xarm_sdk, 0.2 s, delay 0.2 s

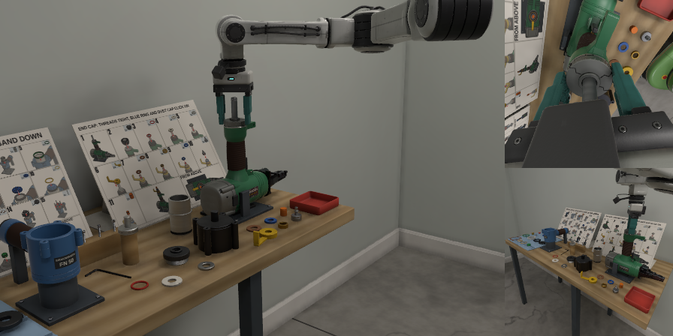R 906 90 253, 0 0 -100, -72 -70 0, 57. Camera -342 912 555, 79 -55 -28, -58 -81 -3
arm.set_servo_cartesian([906.2, 90.3, 253.1, 179.8, 0.1, -45.8])
arm.set_gripper_position(515)

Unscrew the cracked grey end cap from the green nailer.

arm.set_servo_cartesian([906.5, 90.3, 253.8, 179.8, 0.1, 4.6])
arm.set_gripper_position(429)
